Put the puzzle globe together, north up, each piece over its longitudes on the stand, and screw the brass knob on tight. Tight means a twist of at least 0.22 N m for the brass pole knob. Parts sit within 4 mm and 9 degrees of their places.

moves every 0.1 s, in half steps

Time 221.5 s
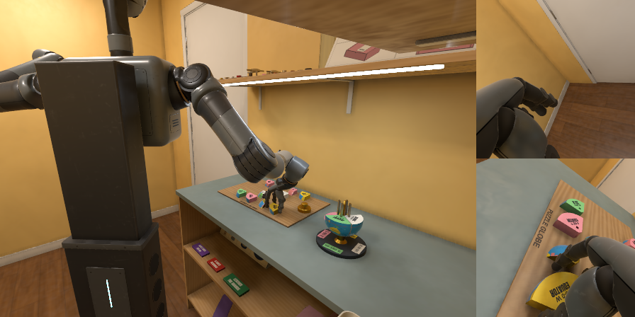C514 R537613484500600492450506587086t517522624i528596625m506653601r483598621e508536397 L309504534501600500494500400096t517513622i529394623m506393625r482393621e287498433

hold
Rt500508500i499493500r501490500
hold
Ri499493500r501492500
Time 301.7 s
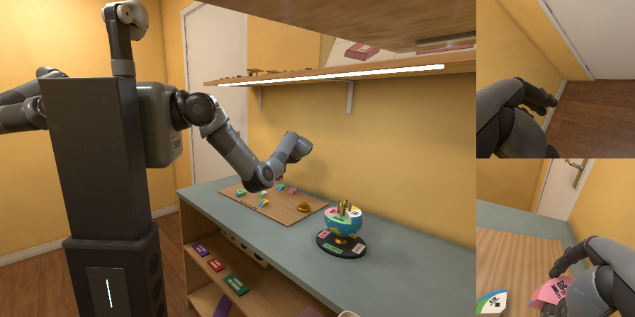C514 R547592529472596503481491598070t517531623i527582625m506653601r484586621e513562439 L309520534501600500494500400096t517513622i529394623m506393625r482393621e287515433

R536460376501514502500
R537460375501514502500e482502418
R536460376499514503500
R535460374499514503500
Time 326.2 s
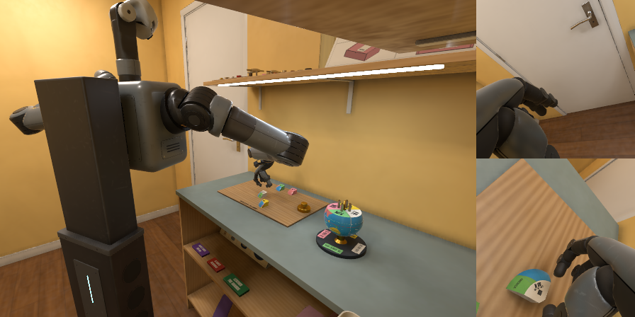C514 R531605529530595494454520586019t520525611i527577609m506544575r487541576e536535425 L356520564501600500458500409096t517513622i529394623m506393625r482393621e299515478

Rt500500502r500504509
Rt500499502r500505509
Rr500506509
Rt499499502r500507509
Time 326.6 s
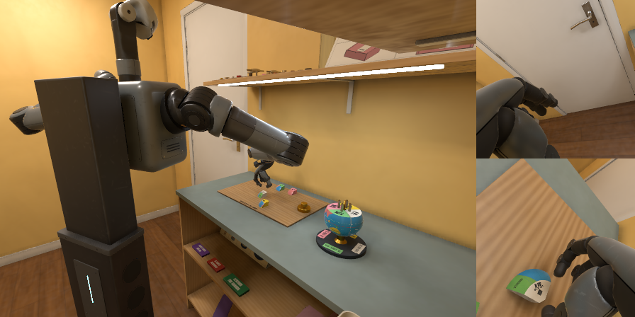C514 R531605529531595494454520586019t520524613i527577609m506544575r487546588e536535425 L356520564501600500458500409096t517513622i529394623m506393625r482393621e299515478

Rt499499502r500505507
Rr500503506
Rt500499502r500502505
Rt500495502r501493501
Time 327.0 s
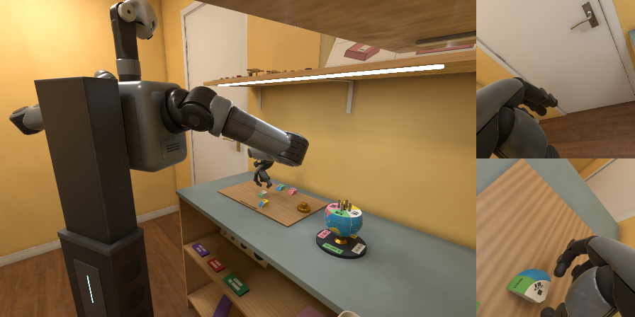C514 R531605529531595494454520586021t519523616i527577609m506544575r486552596e536535425 L356520564501600500458500409096t517513622i529394623m506393625r482393621e299515478

Rt500499502r500501505
Rt500499501r500503505
Rt500500501r500506506
Rt500499501r500504505
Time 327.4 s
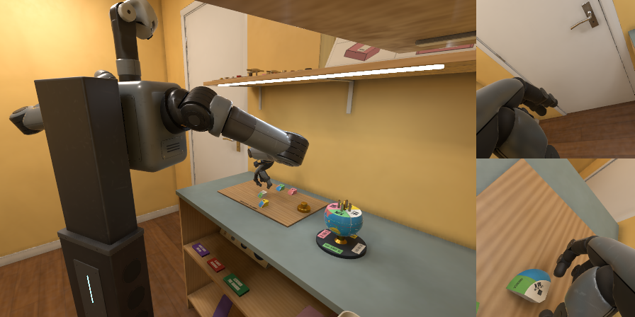C514 R531605529531595494454520586023t519521618i527577609m506544575r487553602e536535425 L356520564501600500458500409096t517513622i529394623m506393625r482393621e299515478

Rr500503505
Rt500500501r500502504
Rt500500501r500502504
Rr500503504
Rt500499501r500503504
Rr500503504
Rr500503504
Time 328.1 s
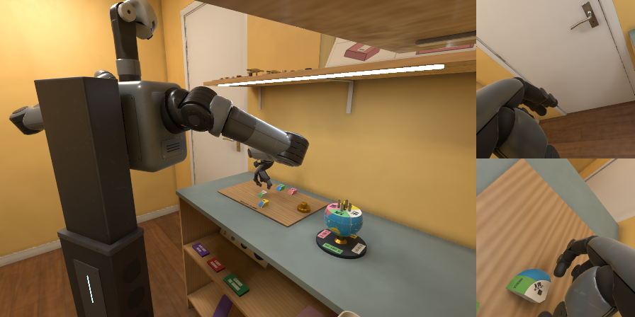C514 R531605529531595494454520586024t518519620i527577609m506544575r486560613e536535425 L356520564501600500458500409096t517513622i529394623m506393625r482393621e299515478

Rr500503504
Rt499493501r500497502
Rt500499501r500504503
Rr500505504
Rt500502500r499507504
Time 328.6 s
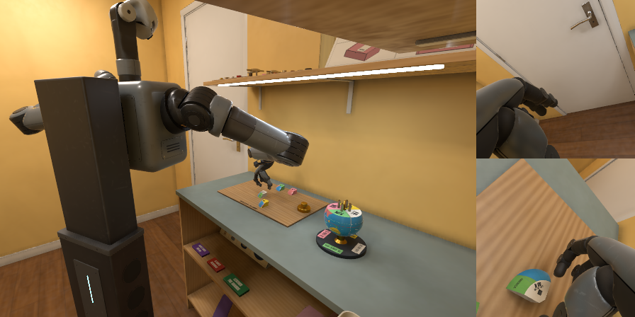C514 R531605529531595494454520586027t518517621i527577609m506544575r486564618e536535425 L356520564501600500458500409096t517513622i529394623m506393625r482393621e299515478

Rr500504503
hold
hold
Rt499498501
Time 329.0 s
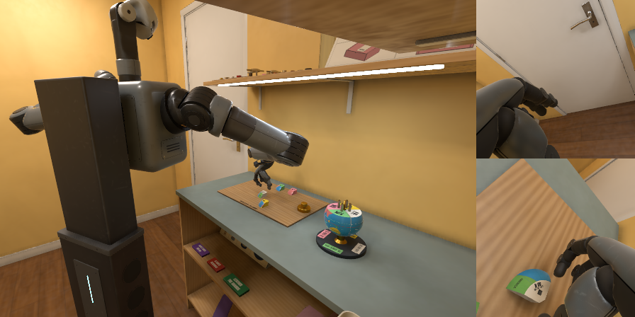C514 R531605529531595494454520586026t518518621i527577609m506544575r486568621e536535425 L356520564501600500458500409096t517513622i529394623m506393625r482393621e299515478

Rt499494502
hold
hold
R488508501t500499501
R477518501
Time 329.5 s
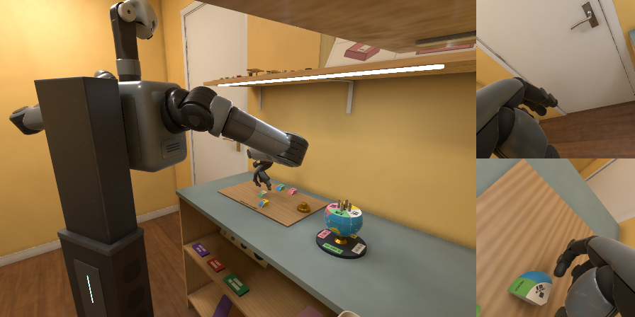C514 R530606529530595494454520586032t517512623i527577609m506544575r486568621e536535425 L356520564501600500458500409096t517513622i529394623m506393625r482393621e299515478

R473528504
R480534502
R487534502
R493528500
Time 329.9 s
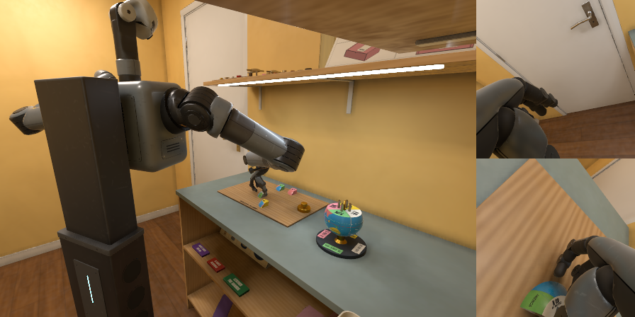C514 R526613529530595494454520586032t517512624i527577609m506544575r486568621e534540426 L356520564501600500458500409096t517513622i529394623m506393625r482393621e299515478

R491516501500504500500
R489504505500510500500
R486500512500526500500
R486500515500538500500
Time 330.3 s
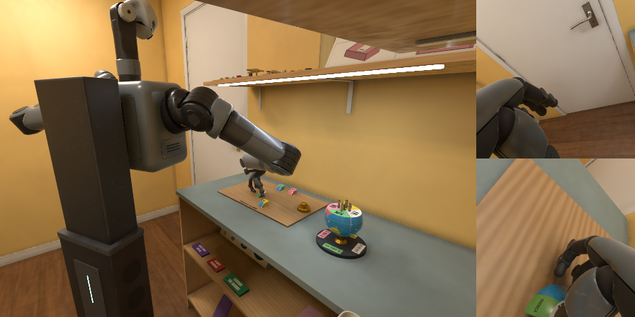C514 R523614531529595490466520592032t517512624i527577609m506544575r486568621e532543428 L356520564501600500458500409096t517513622i529394623m506393625r482393621e299515478

R487500516500540500500
R486500519500534500500
R477500523502520499500
R469500526
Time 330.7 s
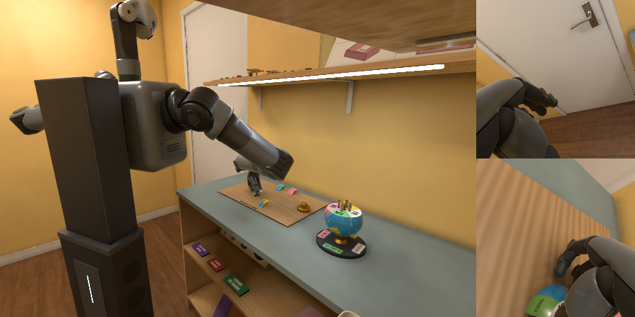C514 R519614535526595484486520597032t517512624i527577609m506544575r486568621e527548432 L356520564501600500458500409096t517513622i529394623m506393625r482393621e299515478

R465500527
R463498528499500498500
R463498528
R465500527
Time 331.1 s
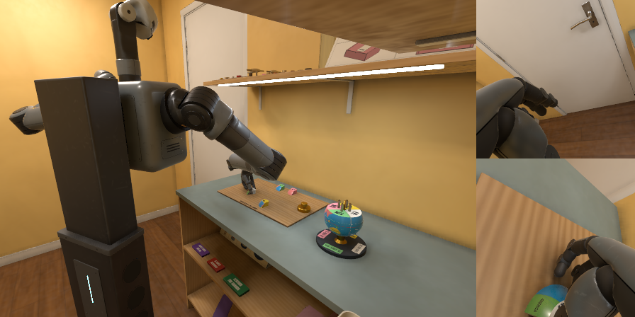C514 R511614541527595484486521597032t517512624i527577609m506544575r486568621e523550439 L356520564501600500458500409096t517513622i529394623m506393625r482393621e299515478

R465500527
R465500527
R465500527
R463500528
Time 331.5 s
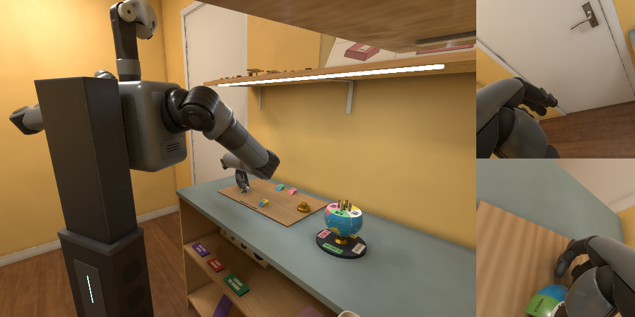C514 R503614547527595484486521597032t517512624i527577609m506544575r486568621e518552445 L356520564501600500458500409096t517513622i529394623m506393625r482393621e299515478

R463498528
R465498527e483498531
R465500527e483496531
R466500528
